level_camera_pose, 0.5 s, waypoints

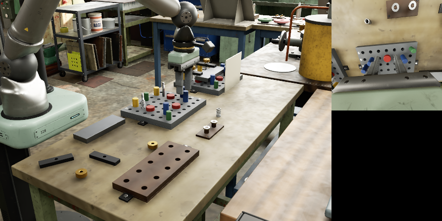R 50 390 1056, 0 100 0, -56 0 -83, 38. Base. Camera 483, -1 40 91, 100 2 0
R513598514500600500444500417038 B500500500

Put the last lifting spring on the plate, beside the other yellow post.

R538602511500600500444500417038
